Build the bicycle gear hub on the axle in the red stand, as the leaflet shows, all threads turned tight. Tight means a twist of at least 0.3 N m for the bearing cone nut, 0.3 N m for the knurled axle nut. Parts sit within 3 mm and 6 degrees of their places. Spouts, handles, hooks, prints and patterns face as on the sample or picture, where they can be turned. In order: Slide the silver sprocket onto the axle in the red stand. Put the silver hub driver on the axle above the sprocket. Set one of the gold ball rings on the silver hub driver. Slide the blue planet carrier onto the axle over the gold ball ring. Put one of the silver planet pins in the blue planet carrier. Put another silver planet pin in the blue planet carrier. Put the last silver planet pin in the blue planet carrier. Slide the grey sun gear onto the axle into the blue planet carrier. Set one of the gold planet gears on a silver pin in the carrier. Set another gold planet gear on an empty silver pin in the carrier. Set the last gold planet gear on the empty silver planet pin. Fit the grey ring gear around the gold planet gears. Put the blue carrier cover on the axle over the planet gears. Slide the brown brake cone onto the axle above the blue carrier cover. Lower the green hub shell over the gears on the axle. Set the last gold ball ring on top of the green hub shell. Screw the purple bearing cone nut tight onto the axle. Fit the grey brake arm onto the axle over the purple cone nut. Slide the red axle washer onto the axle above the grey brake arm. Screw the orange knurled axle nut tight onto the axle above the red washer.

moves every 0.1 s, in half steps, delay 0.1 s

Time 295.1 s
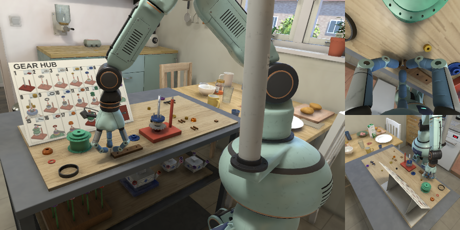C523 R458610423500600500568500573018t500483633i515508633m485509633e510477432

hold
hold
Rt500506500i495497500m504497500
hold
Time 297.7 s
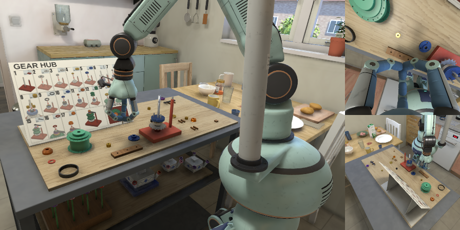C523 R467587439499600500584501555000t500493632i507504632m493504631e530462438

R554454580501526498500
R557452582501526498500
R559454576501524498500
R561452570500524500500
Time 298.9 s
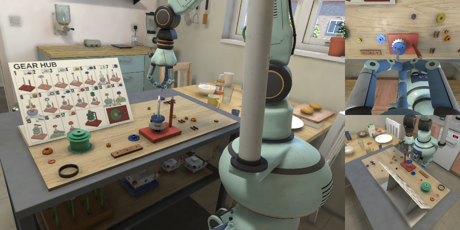C523 R497566470500600500599500516000t500493632i507504632m493504631e560450440

R497510500498502499500
R497524500
R497546500
R500566500
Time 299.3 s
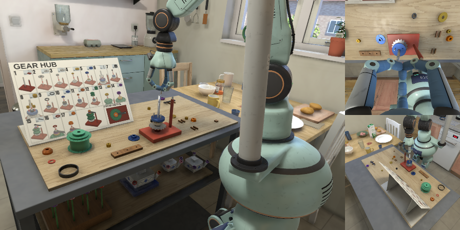C523 R497570470500600499599500515000t500493632i507504632m493504631e558451441

R500576500
R500574500
R500554500
R500534500
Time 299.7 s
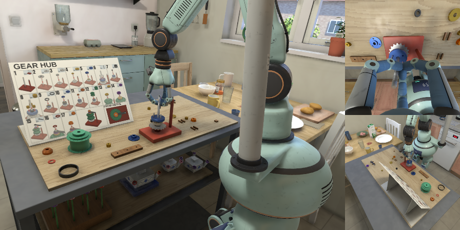C523 R497586470500600499599500515000t500493632i507504632m493504631e548455446

R500514500
hold
R500500500
hold
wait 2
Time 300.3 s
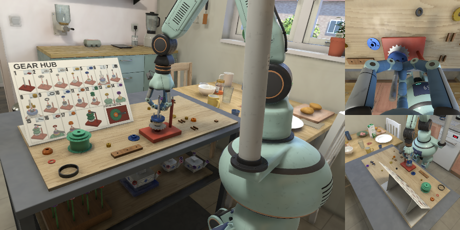C523 R497589470500600499599500515000t500493632i507504632m493504631e545456448

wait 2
R500504500
R500508500
R500512500t500508495i486494489m511491491
R502512501
R502512501503500500500
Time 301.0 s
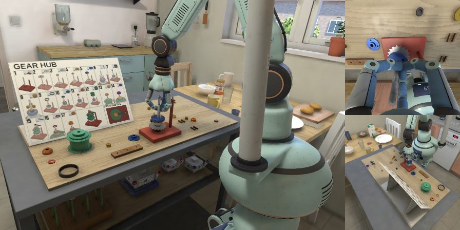C523 R497590470500600499599500515000t500493632i507504632m493504631e544457449

R500512500
R498508499
R500504500
hold
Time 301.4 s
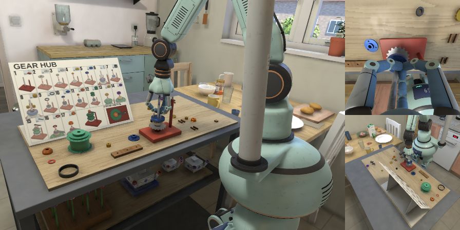C523 R497592470500600501599500515000t500493632i506504632m493504632e542458449

hold
R500506500t500510493i484492485m514491488
R500512500t500516487i478488476m521487479
R500516500t500517486i476487473m523486477
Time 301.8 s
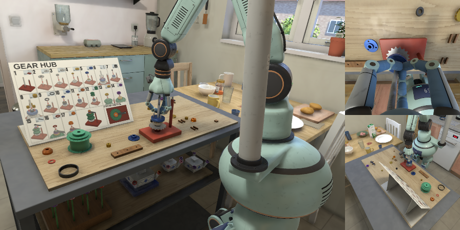C523 R497593470500600501599500516000t500493632i506504632m493504632e542458449

R500518500m523486476
R500518500
R501520498t500518484i477486474m524486475
hold
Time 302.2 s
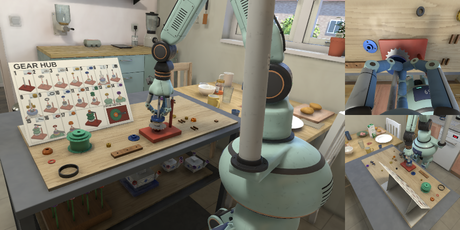C523 R497594470500600501599500515000t500493631i506504632m492504631e541459450

R501520498
hold
hold
R500520500
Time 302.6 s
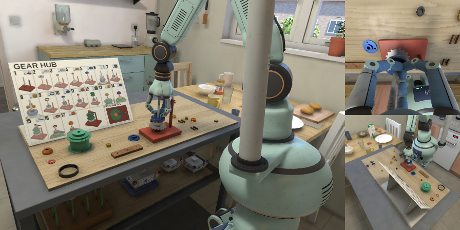C523 R497595470500600501599500515000t500493631i507504631m492504631e540459450

R501522498
hold
hold
R501512498
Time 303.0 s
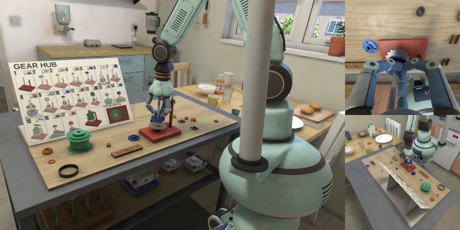C523 R497595470500600501599500515000t500493631i507505631m492504631e540459450

R501504498
R501502498
hold
R500504500
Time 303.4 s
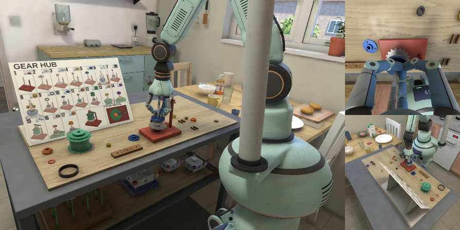C523 R497594470500600501599500515000t500493631i507504632m493504631e541459450

hold
Rt500515488i479487478m522488479
Rt500508497i485491489m515492490
Rt500485513i508504512m493505513
Rt500450520i540523520m463522521
Rt500433516i556532516m443533516
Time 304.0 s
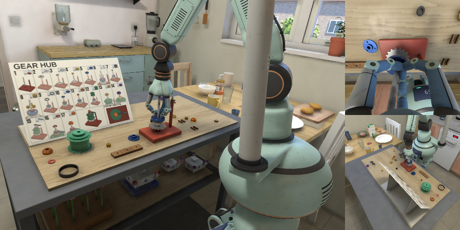C523 R497594470500600501599500515000t500492633i507504634m493504633e541458450

Rt500440509i558533508m440534508
Ri533519497m448531501
R503526497500500497500t500479495i517510495m456527498
Rm447532491
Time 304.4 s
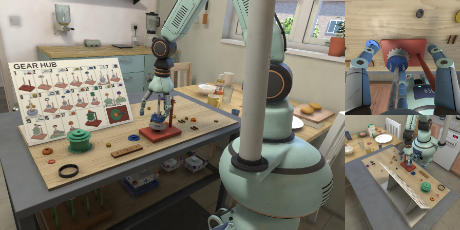C523 R496592471500600500599500516103t500428650i563537650m471516649e542458450

Rt500493498m442535486
Rt500497499i502501499m437537481
Rm434539477
Rm453528478
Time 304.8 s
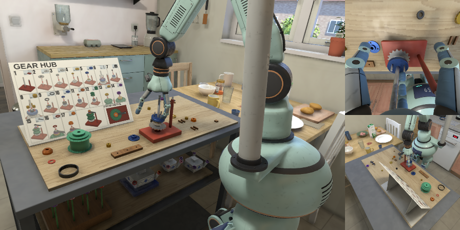C523 R496592471501600498599499515129t500418647i570541647m452527652e542458450

Rt500509500i493496499m511494503
R500494500t500516500i490494500m530483514
R500490500t500514500i490495500m529483513
R500480500t500508500i491495500m519489505
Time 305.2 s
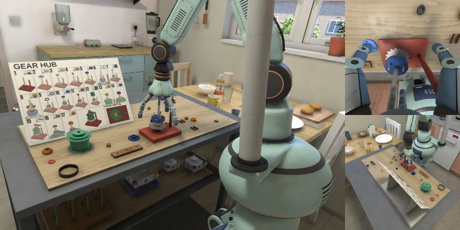C523 R497594470501600500599499516142t500426647i564537647m423545642e541459450

R500472500t500503500i491495500m513492502
R500462500i491494500m511493501
R500454500t500502500i491494500m510494500
R500446500t500504500i491494500m509494500
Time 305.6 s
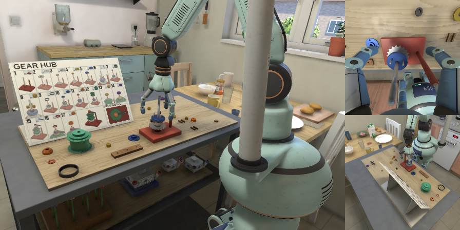C523 R497588470500600500599500516112t500434647i554531647m444532647e545456448

R500442500t500507500i490495500m509495500
R500442500t500509500i490495500m510494500
R498446499t500510500i490494500m510494500
R498452499t500509500i490494500m510494500
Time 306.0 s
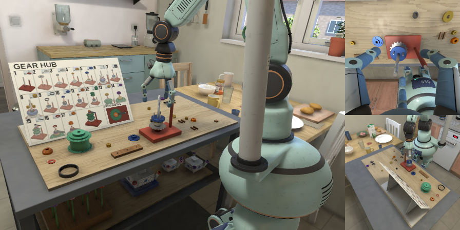C523 R497576470500600500599500516091t500441647i543525647m455526647e554452443

R500460503t500509500i490494500m510494500
R497470510500498500500t500508500i489494500m511494500
R491480521500496500500t500511500i489494500m511494500
R486492533t500512500i489494500m511494500
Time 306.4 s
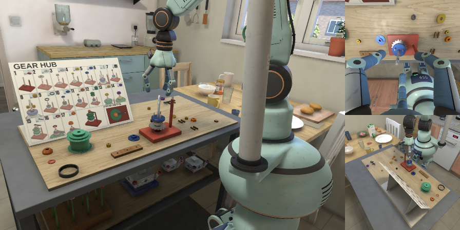C523 R496567471500600501599500516066t500452647i531518647m467519647e559450441

R482500545500496500500t500513500i493496500m511494500
R478512549500496500500t500513499i495497499m505497499
R475524547500496500500t500514499i496498499m505497499
R475534544500496500500t500503499i496497499m504498499
